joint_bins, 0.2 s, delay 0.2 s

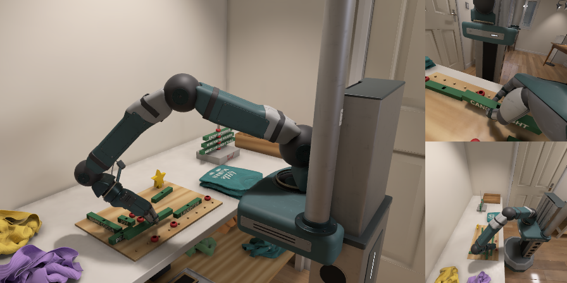R joints -35 59 77 91 -132, 427 210 794, 0 -54 -84, -100 3 -2, 6, tips 15 32 124, 15 62 125, 7 44 64. Torso joints 569. Base. Camera -283 837 1371, 57 -75 -33, -80 -61 0

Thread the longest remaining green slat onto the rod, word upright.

138 121 125 116 166 0 128 128 128 128 128 128 128 128 128 128 128 128 128
